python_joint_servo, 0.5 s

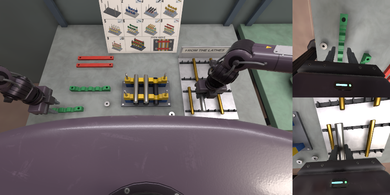R joints 92 62 -121 118 -63 -13 -38, 363 -267 65, 0 0 -100, 1 -100 0, 21. L joints 94 92 -126 111 -60 -11 19, 310 434 51, 0 0 -100, 100 5 0, 38. Torso joints 842. Base. Head 0 68. Camera 111 -1 671, 37 0 -93, 0 -100 0
right.servo_j([1.599, 1.088, -2.119, 2.056, -1.091, -0.226, -0.668])
right.gripper.move(0.021)
left.servo_j([1.645, 1.609, -2.192, 1.946, -1.054, -0.194, 0.333])
left.gripper.move(0.038)
torso.move(0.842)
base.move(0.000, 0.000, 0.000)
head.move(-0.001, 1.185)

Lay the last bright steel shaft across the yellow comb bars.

right.servo_j([1.718, 0.821, -1.979, 2.114, -1.262, -0.070, -0.317])
right.gripper.move(0.000)
left.servo_j([1.644, 1.609, -2.194, 1.946, -1.051, -0.195, 0.332])
